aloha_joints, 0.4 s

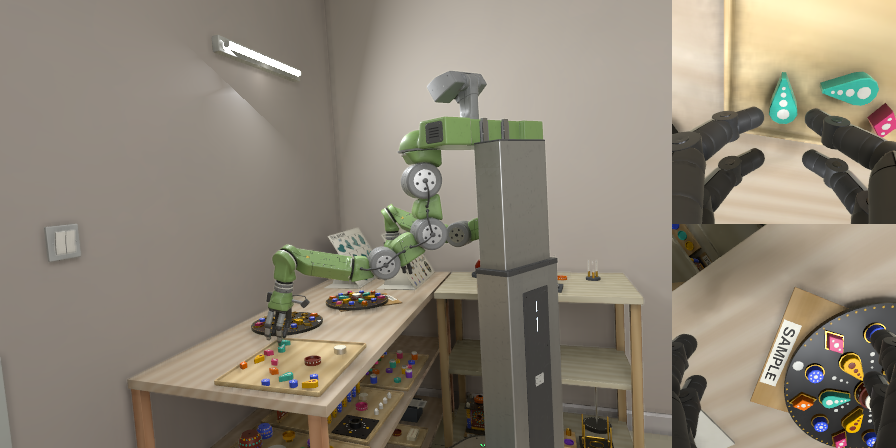R joints -19 -9 70 50 121 147 50, 495 -55 118, 0 0 -100, 0 100 0, 126, tips 18 -74 147, 18 74 147, -18 74 147, -18 -74 147. L joints 55 -5 54 55 39 -110 -68, 376 598 41, 17 14 -97, -65 76 0, 30, tips 18 23 146, 18 -23 147, -18 -23 146, -18 23 146. Torso joints 697. Base. Camera -940 1307 497, 80 -60 -7, -60 -80 -7
[0.967, -0.084, 0.935, 0.952, 0.684, -1.924, -1.195, 0.24, 0.018, 0.023, 0.146, 0.018, -0.023, 0.147, -0.018, -0.023, 0.146, -0.018, 0.023, 0.146, -0.329, -0.149, 1.229, 0.875, 2.113, 2.557, 0.871, 1.00, 0.018, -0.074, 0.147, 0.018, 0.074, 0.147, -0.018, 0.074, 0.147, -0.018, -0.074, 0.147, 0.697, 0.000, 0.000, 0.000]

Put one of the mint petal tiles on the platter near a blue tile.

[0.964, -0.073, 0.902, 0.942, 0.662, -1.882, -1.215, 0.14, 0.018, 0.017, 0.146, 0.018, -0.017, 0.147, -0.018, -0.018, 0.146, -0.018, 0.018, 0.146, -0.329, -0.149, 1.230, 0.876, 2.113, 2.557, 0.870, 1.00, 0.018, -0.074, 0.147, 0.018, 0.074, 0.147, -0.018, 0.074, 0.147, -0.018, -0.074, 0.147, 0.697, 0.000, 0.000, 0.000]
